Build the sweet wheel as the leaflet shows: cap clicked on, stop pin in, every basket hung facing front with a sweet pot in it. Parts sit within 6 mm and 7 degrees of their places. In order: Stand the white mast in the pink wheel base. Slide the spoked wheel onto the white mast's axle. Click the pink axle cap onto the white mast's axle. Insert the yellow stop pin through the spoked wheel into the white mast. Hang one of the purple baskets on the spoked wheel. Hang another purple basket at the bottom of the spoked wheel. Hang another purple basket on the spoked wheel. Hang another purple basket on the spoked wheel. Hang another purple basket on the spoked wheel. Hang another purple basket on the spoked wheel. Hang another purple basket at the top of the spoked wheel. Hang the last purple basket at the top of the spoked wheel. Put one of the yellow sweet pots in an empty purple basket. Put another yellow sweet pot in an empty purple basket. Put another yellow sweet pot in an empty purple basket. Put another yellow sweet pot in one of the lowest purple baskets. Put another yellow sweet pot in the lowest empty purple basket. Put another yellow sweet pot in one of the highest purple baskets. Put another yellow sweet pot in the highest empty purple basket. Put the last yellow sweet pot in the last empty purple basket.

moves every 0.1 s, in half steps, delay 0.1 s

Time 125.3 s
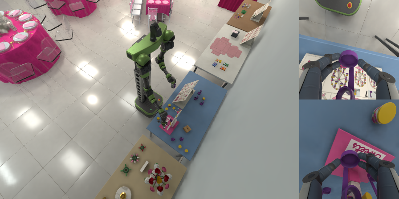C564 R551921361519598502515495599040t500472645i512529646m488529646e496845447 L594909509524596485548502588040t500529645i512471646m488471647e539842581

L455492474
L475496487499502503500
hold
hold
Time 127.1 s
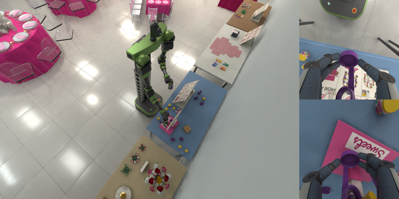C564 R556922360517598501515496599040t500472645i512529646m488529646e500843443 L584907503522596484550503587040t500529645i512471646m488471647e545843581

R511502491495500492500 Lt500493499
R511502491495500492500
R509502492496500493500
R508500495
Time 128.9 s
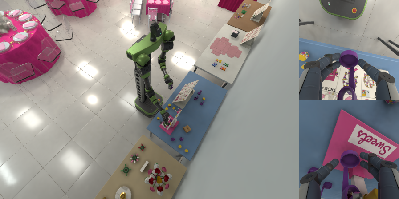C564 R559923357522597498515499599052t500465645i512535647m488535647e500843442 L584907503522596484550503587041t500529646i512472646m488472646e545843581

hold
R497498502
R485498503
R473496506
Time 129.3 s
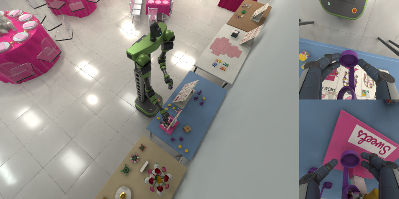C564 R559923357522597498515499599056t500463645i512536647m488536647e500843442 L584907503522596484550503587041t500529646i512471646m488472647e545843581

R453496509 Lt500494499
R438494511499502498500 Lm500506499
R425494513501506497500 Lt500495499i500504499
R418492513506512494500
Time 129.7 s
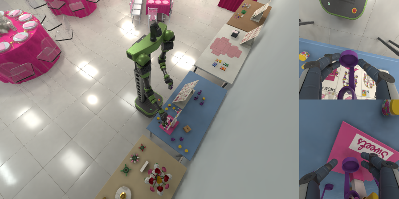C564 R552922358523597497515499599056t500463645i512536647m488536647e497844445 L584907503522596484550503587041t500529646i512471646m488472647e545843581

R406490509513528491500
R392488506521544489500t500498500i500502500m500502500
R369484504527558490500
R348480500529564493500i500501500
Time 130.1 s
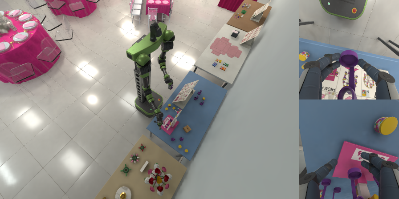C564 R538921359527596500529491595057t500462645i512537646m488537647e491846451 L584907503522596484550503587041t500530646i512471646m488472647e545843581

R331476500528568499500
R322474501525570503500
R316470499523570506500
R315470501522570508500
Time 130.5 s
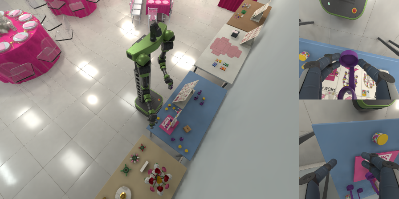C564 R513918359530595504560478577059t500461645i512537646m488537647e487846453 L584907503522596484550503587041t500530646i512471646m488472647e545843581

R313468502518570510500
R313466502516570511500
R311466503516570514500
R311464503514568515500
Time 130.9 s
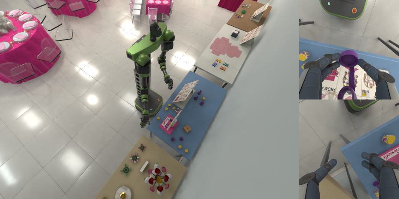C564 R485913359528596503584474547059t500461645i512537646m488538647e484846452 L584907503522596484550503587041t500530646i512471646m488472647e545843581

R311462503511568517500
R314462503509568518500
R315460505506568517500
R314460506505568518500
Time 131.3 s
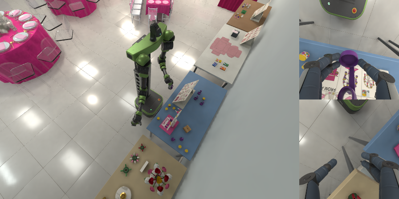C564 R456908359521598499597479513059t500461645i512537646m488538647e480845447 L584907503522596484550503587041t500530646i512471646m488472647e545843581

R314458506503568519500
R315456508502566522500
R316454509502564522500
R318454510500562522500
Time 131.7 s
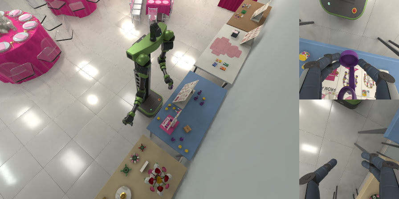C564 R428902360511599495597488478059t500461645i512537646m488538647e473843439 L584907503522596484550503587041t500530646i512471646m488472647e545843581

R330456510500556522500
R351460508499550520500
R384468508499538517500
R418476505499526513500 L501500502
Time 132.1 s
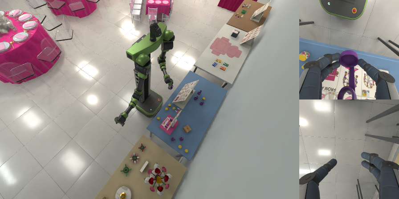C564 R403896360499600493587497451059t500461645i512537646m488538647e464838431 L584907503522596484550503587041t500530646i512471646m488472647e545843581

R453484504
R476492504
hold
hold
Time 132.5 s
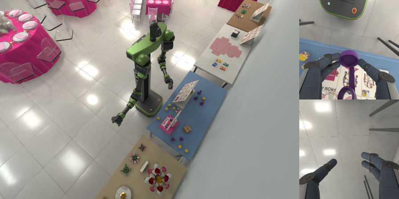C564 R394894361495600493583500444059t500461645i512537646m488538647e459836427 L584907503522596484550503587041t500530646i512471646m488472647e545843581

R499498503
hold
hold
hold
R502498503
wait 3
R501496502
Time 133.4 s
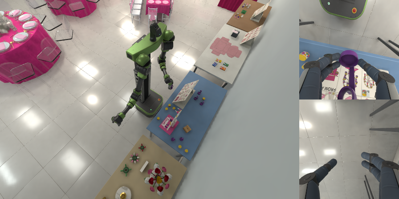C564 R394894361495600493583501444059t500461645i512537646m488538647e459836427 L584907503522596484550503587041t500530646i512471646m488472647e545843581

R501488502e500492500 L499492503e500492500
R501474502e500478500 L499476503e500476500
R501456502e500460500 L501458502e500460500
R499438503e500448500 L501440502e500448500
R499430503e500442500 L501432502e500442500
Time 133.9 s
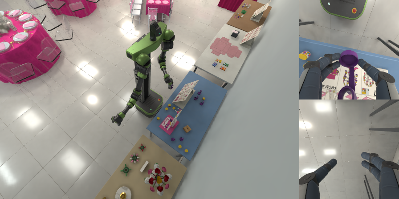C564 R395891361494600493583501444059t500461645i512537646m488538647e459833427 L584904503522596484550503587041t500530646i512471646m488472647e545840581

R499430503e500440500 L501432502e500440500
R501434502e500440500 L499434503e500440500
R501438502e500440500 L499438503e500440500
R501440502e500440500 L499440503e500440500
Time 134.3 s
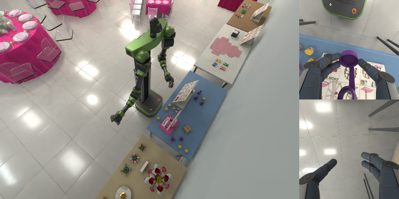C564 R394880361494600493583501444059t500461645i512537646m488538647e459824427 L584894503522596484550503587041t500530646i512471646m488472647e545831581

R499440503e500440500 L501442502e500440500
R499448503e500440500 L501450502e501440497
R499462503e500450500 L501464502e501450497
hold
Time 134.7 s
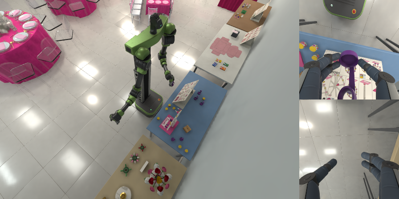C564 R394872361494600493583501444059t500461645i512537646m488538647e459815427 L584885503522596484550503587041t500530646i512471646m488472647e545822581

hold
R501494502
hold
hold
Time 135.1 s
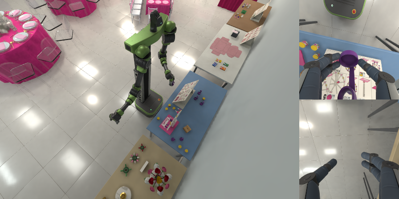C564 R394869361495600493583501444059t500461645i512537646m488538647e459811427 L584883503522596484550503587041t500530646i512471646m488472647e545818580

L499498503
hold
B502500497
B507500488
B515499475
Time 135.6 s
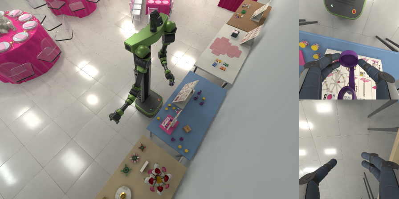C564 R394869362495600493582501443059t500461645i512537646m488538647e459811427 L584882503522596484551503586041t500530646i512471646m488472647e545818580

B523498461
B531497449
B537497439
B541496431
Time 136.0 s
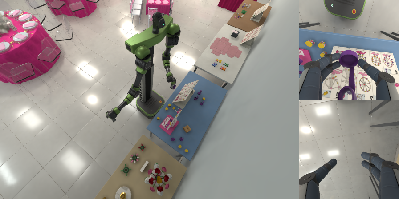C564 R383869369494600494575501434059t500461645i512537646m488538647e456811426 L588882486520596481561503579041t500530646i512471646m488472647e557818570

B544496426
B546495422
B547495421
B545495423
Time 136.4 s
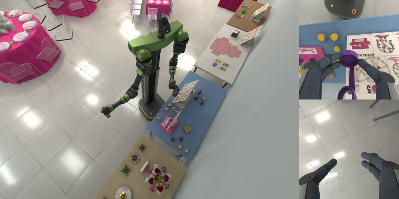C564 R366869385493600496559501419059t500461645i512537646m488538647e450811425 L592882454515596478576503564041t500530646i512471646m488472647e579818544

B543496428
B539497434
B533497443
B526498455
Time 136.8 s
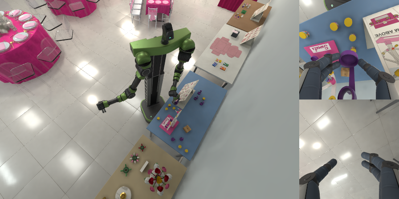C564 R353869402492600497541501409059t500461645i512537646m488538647e444811425 L589883424510596476588503548041t500530646i512471646m488472647e595818514

B519499467
B512500480
hold
hold
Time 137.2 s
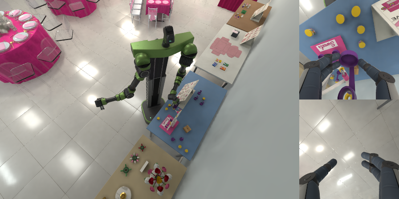C564 R349869410492600498533501406059t500461645i512537646m488538647e440811426 L586882413508596475592503540041t500530646i512471646m488472647e600818499

hold
hold
hold
L501510498500498500500
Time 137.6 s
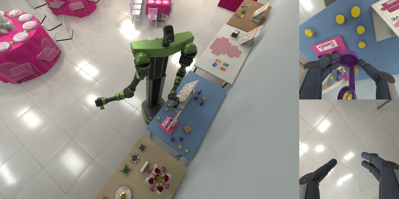C564 R349869411492600498533501406059t500461645i512537646m488538647e441811426 L586882413508596474592503540041t500530646i512471646m488472647e600818499

L500526496500496500500
L495552492499492502500
L489574485499490502500
L483588472501494503500
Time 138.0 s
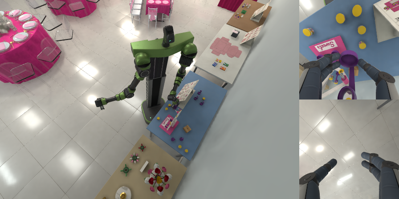C564 R349869410492600498533501406059t500461645i512537646m488538647e440811426 L585887412509596475591503542041t500530646i512471646m488472647e600819497

L481588461500498504500
L487572455499504502500
L498550454500508500500
L511528461
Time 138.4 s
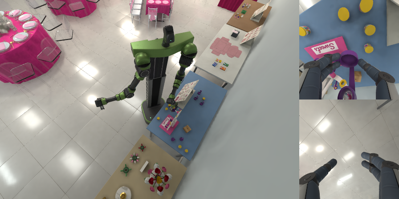C564 R349869410492600498533501406059t500461645i512537646m488538647e440811426 L583900406508596475590504543041t500530646i512471646m488472647e596821490

L518512470
L518504481
L512500492
L507500498498500499500
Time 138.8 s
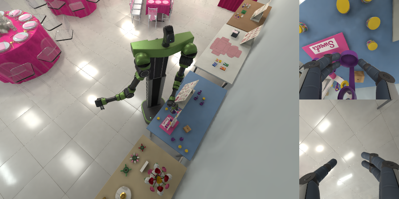C564 R349869410492600498533501406059t500461645i512537646m488538647e441811426 L585902401508597475591503541041t500530646i512471646m488472647e593822486

hold
hold
hold
L501498496502500501500
L501500492
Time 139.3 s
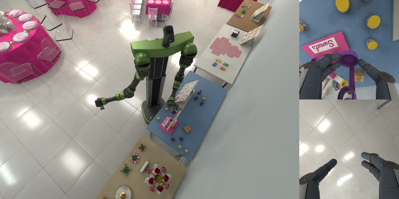C564 R349869410492600498533501406059t500461645i512537646m488538647e441811426 L585902401508596474591503541041t500530646i512471646m488472647e593822486

L504500484504500501500
L505500482504500501500
L509500482
L512500485
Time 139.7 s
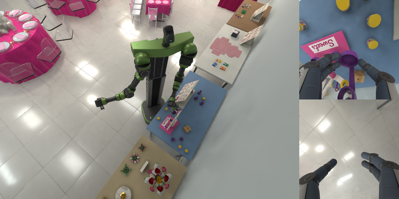C564 R349869410492600498533501406059t500461645i512537646m488538647e441811426 L586902399507597476591503541041t500530646i512471646m488472647e592822483

L515500489499500497500
L515500489497500497500
L514500490494500493500
L514500490492500493500
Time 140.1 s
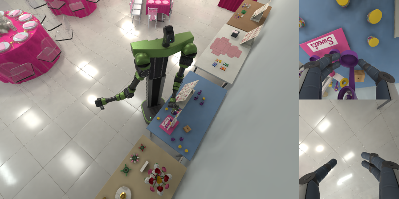C564 R349869410492600498533501406059t500461645i512537646m488538647e441811426 L587903397508597476591503541041t500530646i512471646m488472647e591822482

L514502490491500490500
L512502492491500490500
L512502492491500490500
L511502494493500491500
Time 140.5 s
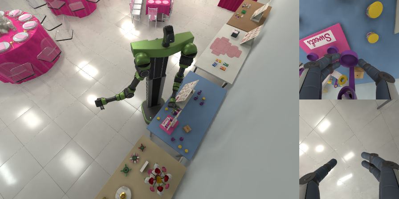C564 R349869410492600498533501406059t500461645i512537646m488538647e441811426 L589903395512595472591500541041t500530646i512471646m488472647e591822482

hold
hold
hold
L502500501
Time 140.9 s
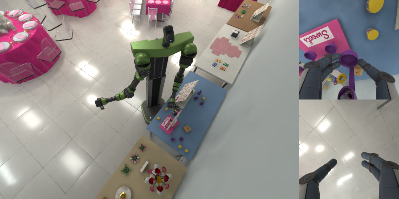C564 R349869410492600498533501406059t500461645i512537646m488538647e441811426 L591903394516594470591498541041t500530646i512471646m488472647e591822481

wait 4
L503500503
hold
hold
Lt500497499i500502499m500502499
Lt500499500i500501500m500501500
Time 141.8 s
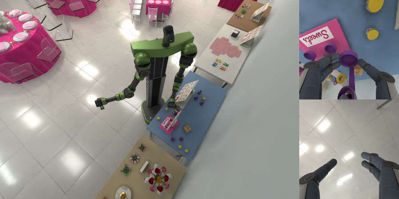C564 R349869410492600498533501406059t500461645i512537646m488538647e441811426 L591903394516594469591498541041t500530646i512471646m488472647e591822481

Lt500501500i500498500m500498500
Lt500503500i500497500m500497500
Lt500504500i500496500m500496500
Lt500507500i500494500m500494500
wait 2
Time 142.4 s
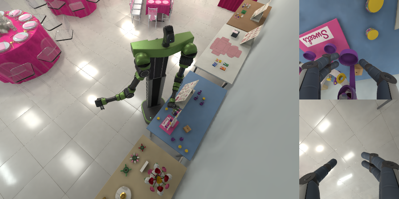C564 R349869410492600498533501406059t500461645i512537646m488538647e441811426 L591903394516594469591498541050t500534646i512467646m488467647e591822481

hold
hold
L499498508
L495498519
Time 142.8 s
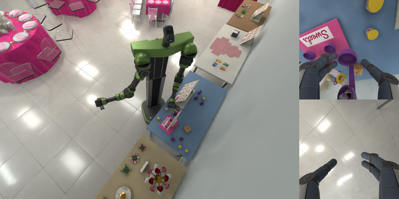C564 R349869410492600498533501406059t500461645i512537646m488538647e441811426 L591903394516594469591498541057t500538646i512464646m488464647e591822481

L486496535
L480496548
L475496559
L476496564501502503500
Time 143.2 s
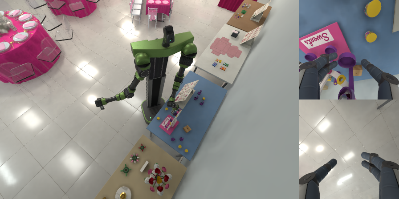C564 R349869410492600498533501406059t500461645i512537646m488538647e441811426 L589903398516594469591498541057t500538646i512464646m488464647e593822484

L485492561510506508500
L501486554523516517500
L526476549536522522500i500499500m500498500
L553466542543526523500
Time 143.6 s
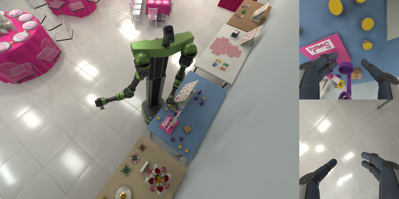C564 R349869410492600498533501406059t500461645i512537646m488538647e441811426 L586902407512595473592499538057t500538646i512464646m488464647e596821490

L579458539546524520500m500499500
L607450534547520516500
L630446535545506511500
L652444534543490506500
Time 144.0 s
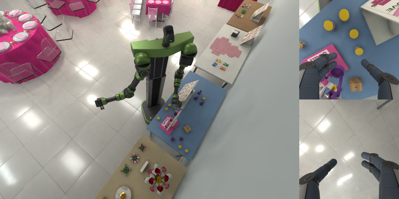C564 R349869410492600498533501406059t500461645i512537646m488538647e440811426 L596896413499600495596502527058t500538646i512463646m488463647e592820494

L663448539536470501500
L666460546529452496500
L663474556522438493500
L655490566515430489500
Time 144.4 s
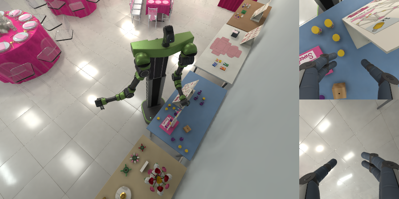C564 R349869410492600498533501406059t500461645i512537646m488538647e440811426 L618888419495599514593500536058t500538646i512463646m488463647e585821488

L651502575510426485500
L645514585509424482500
L643522595508424479500
L642530606507424477500
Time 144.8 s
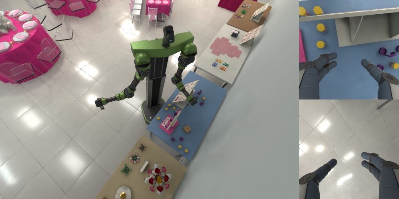C564 R349869410492600498533501406059t500461645i512537646m488538647e440811426 L642888429493598519573492568058t500538646i512463646m488463647e585823478

L637538612504426474500
L630544618500428472500
L619550625494428470500
L605556628488430470500
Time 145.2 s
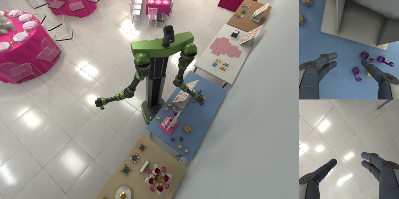C564 R349869410492600498533501406059t500461645i512537646m488538647e440811426 L662893445497598519541484590058t500538646i512463646m488463647e591823471

L586560623481434471500
L564562608474440477500
L541558582472452483500
L526550550476466489500
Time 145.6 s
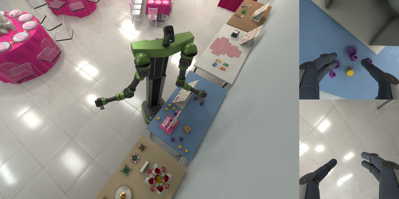C564 R349869410492600498533501406059t500461645i512537646m488538647e440811426 L677902463505599510505490599058t500538646i512463646m488463647e596822470

L513536527
hold
L503510503
hold
